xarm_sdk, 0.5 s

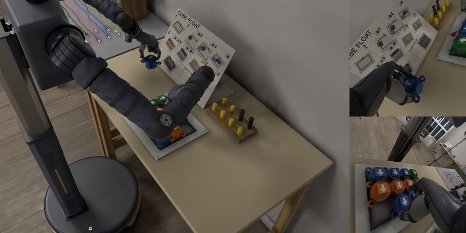R 420 -238 82, 1 -1 -100, -75 66 -1, 41, tips 15 9 124, 15 85 125, 6 44 65, -10 42 57, -22 42 52. L 474 97 114, 0 0 -100, -89 45 0, 33, tips 15 -14 125, 15 -79 125, 6 -45 63, -10 -41 57, -22 -41 52. Camera -75 -1062 1089, 34 58 -74, 86 -51 0
right.set_servo_cartesian([420.4, -238.5, 81.9, -179.6, 0.0, -131.3])
right.set_gripper_position(360)
right.move_thumb(15.0, 8.9, 124.2)
right.move_index(14.7, 84.8, 125.3)
right.move_middle(6.1, 44.4, 65.0)
right.move_ring(-9.9, 42.0, 57.1)
right.move_little(-21.6, 41.8, 51.7)
left.set_servo_cartesian([473.8, 96.6, 114.5, 179.9, 0.2, -116.8])
left.set_gripper_position(293)
left.move_thumb(15.3, -13.9, 124.5)
left.move_index(15.3, -79.5, 125.3)
left.move_middle(6.1, -44.6, 63.4)
left.move_ring(-10.1, -41.3, 57.3)
left.move_little(-21.7, -41.2, 51.6)

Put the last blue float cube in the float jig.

right.set_servo_cartesian([393.3, -344.9, 108.1, -180.1, -0.1, -131.3])
right.set_gripper_position(367)
right.move_thumb(15.1, 8.4, 124.2)
right.move_index(14.7, 85.1, 125.3)
right.move_middle(6.1, 43.7, 73.9)
right.move_ring(-9.8, 40.7, 65.4)
right.move_little(-21.2, 39.9, 58.8)
left.set_servo_cartesian([487.8, -39.9, 116.2, 179.9, 0.3, -116.8])
left.set_gripper_position(160)
left.move_thumb(16.1, -22.1, 123.2)
left.move_index(15.9, -71.5, 124.6)
left.move_middle(6.1, -44.8, 63.0)
left.move_ring(-10.1, -43.3, 56.4)
left.move_little(-21.2, -40.5, 52.0)
